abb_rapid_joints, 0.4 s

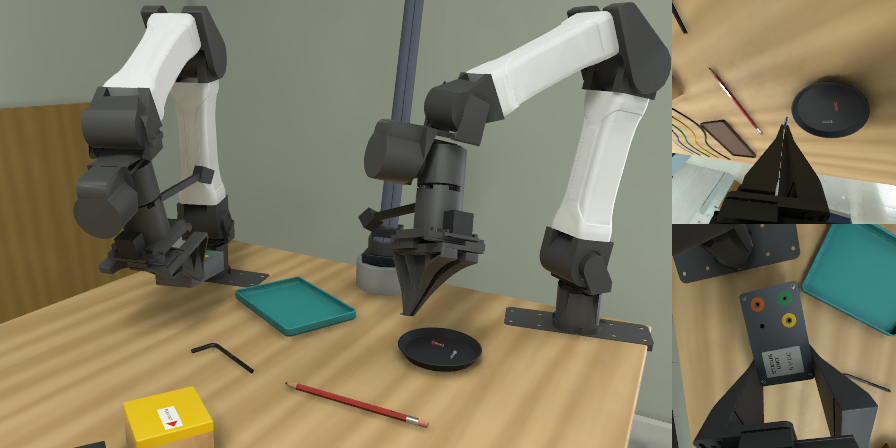R joints 10 4 117 74 86 9, 226 -251 870, -28 3 -96, 0 100 3, 59. L joints 51 -10 125 52 110 94, 250 90 875, 40 4 -92, -65 71 -25, 3. Camera 952 222 1178, -91 -30 -27, -32 95 2
T_ROB_R: MoveAbsJ [9.9,4.4,117.1,74.5,85.6,8.8], vmax, fine, tool0;
T_ROB_R: g_MoveTo 59.5;
T_ROB_L: MoveAbsJ [51.2,-9.9,124.8,51.7,109.7,93.8], vmax, fine, tool0;
T_ROB_L: g_MoveTo 3.1;

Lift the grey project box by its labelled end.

T_ROB_R: MoveAbsJ [12.4,6.4,112.3,76.4,80.5,20.0], vmax, fine, tool0;
T_ROB_R: g_MoveTo 55.1;
T_ROB_L: MoveAbsJ [57.9,-8.6,122.0,49.5,118.5,84.6], vmax, fine, tool0;
T_ROB_L: g_MoveTo 0.0;
